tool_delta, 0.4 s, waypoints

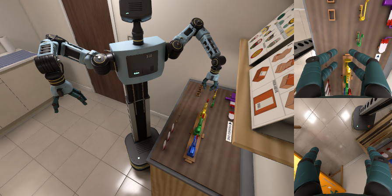R -396 456 485, 0 100 0, 93 0 37, 112, tips 19 -66 131, 19 66 131, -19 66 131, -19 -66 131. L 459 652 849, -5 100 1, 88 5 -48, 26, tips 19 21 131, 19 -21 131, -19 -21 131, -19 21 131. Base. Camera 1725, -2 66 75, 100 3 0

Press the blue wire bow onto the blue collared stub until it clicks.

R500501500500500500500t500500500i500500500m500500500r500500500 L650544537496502500499t500500500i500500500m500500500r500499500 B500500500
